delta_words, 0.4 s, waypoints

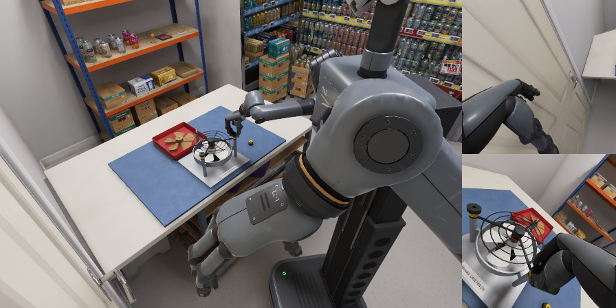R -27 781 1064, -1 100 -2, -81 1 59, 17, tips 17 26 123, 25 59 125, 6 60 124, -13 42 57. L 6 331 187, 0 100 0, 99 0 12, 96, tips 17 13 122, 29 -106 123, 6 -107 125, -18 -107 121. Base. Camera 946, -3 65 76, 100 5 0

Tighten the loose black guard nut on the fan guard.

R right 1 up 1 away 2 cw 43 close 15t502514496i499489496m500493497r500500500 L away 1 B500500500
